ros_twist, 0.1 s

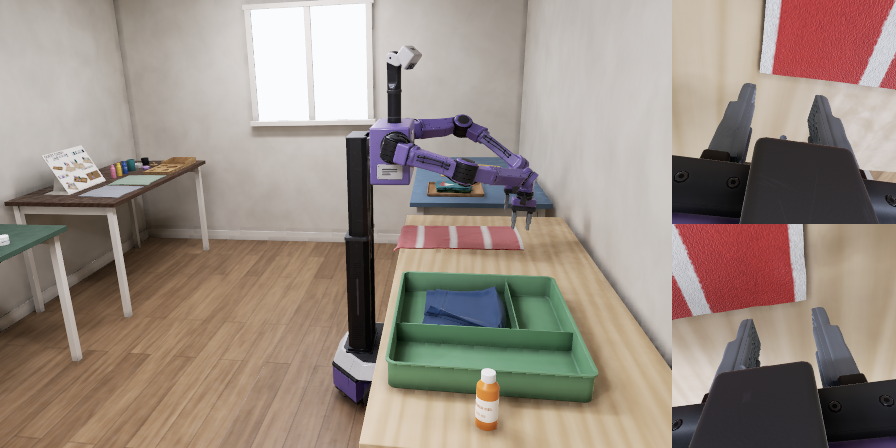R 591 -105 103, -7 0 -100, 100 1 -7, 48. L 591 187 103, -7 0 -100, -100 -1 7, 48. Base. Camera 273 -2421 831, -19 94 -30, 98 19 -4

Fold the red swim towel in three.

right_twist: {linear: {x: 0.004, y: 0.004, z: -0.010}, angular: {x: 0.00, y: 0.00, z: 0.00}}
right_gripper: {position: 0.048}
left_twist: {linear: {x: 0.002, y: 0.000, z: -0.006}, angular: {x: 0.00, y: 0.00, z: 0.00}}
left_gripper: {position: 0.048}
cmd_vel: {linear: {x: 0.000, y: 0.000}, angular: {z: 0.00}}
